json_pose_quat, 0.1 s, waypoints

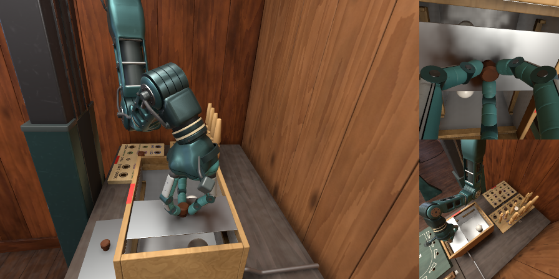R 224 -352 234, -12 -1 -99, -91 41 11, 18, tips 0 -17 152, 16 9 152, -14 8 152. Base. Camera 192 -696 557, 19 88 -44, 98 -17 8
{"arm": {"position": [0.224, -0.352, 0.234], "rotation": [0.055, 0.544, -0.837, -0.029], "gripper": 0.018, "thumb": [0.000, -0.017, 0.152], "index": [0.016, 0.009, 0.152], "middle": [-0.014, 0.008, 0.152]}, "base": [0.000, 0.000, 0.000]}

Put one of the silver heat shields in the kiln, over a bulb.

{"arm": {"position": [0.224, -0.352, 0.189], "rotation": [0.063, 0.539, -0.839, -0.031], "gripper": 0.004, "thumb": [0.000, -0.002, 0.144], "index": [-0.002, -0.004, 0.141], "middle": [0.006, -0.003, 0.140]}}
